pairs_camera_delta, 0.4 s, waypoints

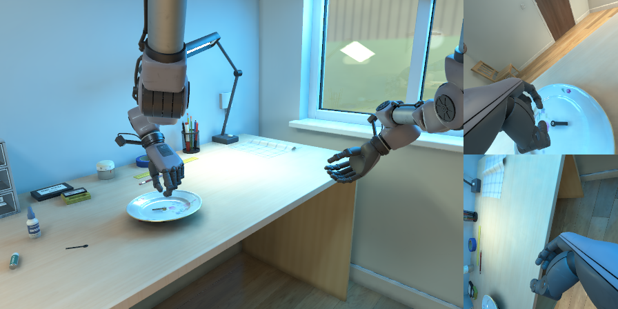R 305 32 1030, -97 22 -7, 9 64 76, 27, tips 15 26 124, 22 68 126, 5 68 125, -13 68 122, -33 69 110. L -185 109 918, 2 96 29, -70 -20 69, 11, tips 15 -28 109, 23 -65 110, 5 -43 74, -11 -40 66, -27 -38 59. Base. Camera 430, -2 -96 -29

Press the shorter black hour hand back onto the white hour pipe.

R: position x=+0 y=+0 z=+0 grip=+1 thumb thumb_x=+0 thumb_y=+1 thumb_z=+0 index index_x=+0 index_y=+0 index_z=+0 middle middle_x=+0 middle_y=+0 middle_z=+0 ring ring_x=+0 ring_y=+1 ring_z=+0 little little_x=+1 little_y=+0 little_z=+0 | L: position x=+0 y=-15 z=-5 rotation rx=-0.2 ry=+0.0 rz=-0.1 thumb thumb_x=+0 thumb_y=+0 thumb_z=+0 index index_x=+0 index_y=+0 index_z=+0 middle middle_x=+0 middle_y=+0 middle_z=+0 ring ring_x=+0 ring_y=+0 ring_z=+0 little little_x=+0 little_y=+0 little_z=+0
